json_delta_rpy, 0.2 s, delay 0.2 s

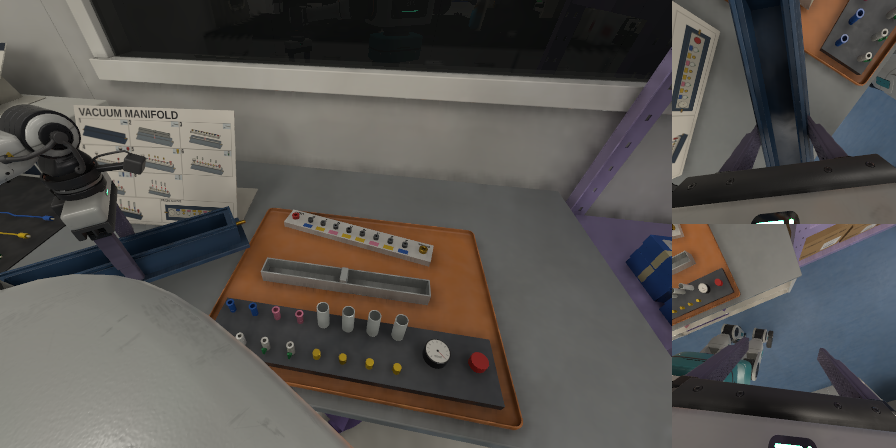R 308 -313 405, 0 0 -100, 0 -100 0, 128. L 163 589 107, 0 0 -100, -38 -93 0, 74. Base. Head 40 42. Camera 135 57 529, 57 48 -67, 64 -77 0

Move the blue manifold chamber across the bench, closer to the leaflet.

{"left": {"position": {"x": 1.0, "y": 0.1, "z": 0.2}, "grip": 0.50}, "base": {"forward": 0.0, "left": 0.0, "turn_left": 2.7}}
